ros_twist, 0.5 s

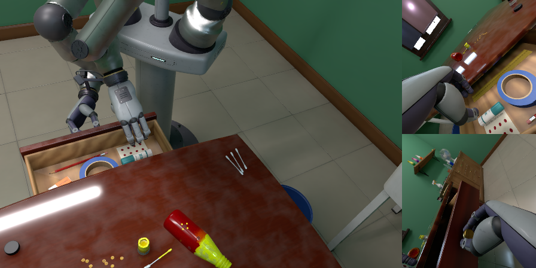R 466 26 36, 45 89 1, 84 -42 -34, 14, tips 17 33 137, 24 63 137, 6 64 137, -13 61 134. L 475 176 128, -7 19 -98, -62 -77 -10, 35, tips 16 -25 137, 25 -77 138, 6 -77 138, -14 -78 134. Camera 1005 517 853, -65 -17 -74, -39 91 13

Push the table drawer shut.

right_twist: {linear: {x: 0.129, y: 0.159, z: 0.001}, angular: {x: -0.01, y: 0.01, z: -0.22}}
right_gripper: {position: 0.000}
right_thumb: {thumb_x: 0.000, thumb_y: 0.000, thumb_z: 0.000}
right_index: {index_x: 0.000, index_y: 0.003, index_z: 0.000}
right_middle: {middle_x: 0.000, middle_y: 0.000, middle_z: 0.000}
right_ring: {ring_x: 0.000, ring_y: 0.000, ring_z: 0.000}
left_twist: {linear: {x: 0.000, y: 0.043, z: 0.177}, angular: {x: 0.00, y: 0.00, z: 0.00}}
left_gripper: {position: 0.035}
left_thumb: {thumb_x: 0.000, thumb_y: 0.000, thumb_z: 0.000}
left_index: {index_x: 0.000, index_y: 0.000, index_z: 0.000}
left_middle: {middle_x: 0.000, middle_y: 0.000, middle_z: 0.000}
left_ring: {ring_x: 0.000, ring_y: 0.000, ring_z: 0.000}
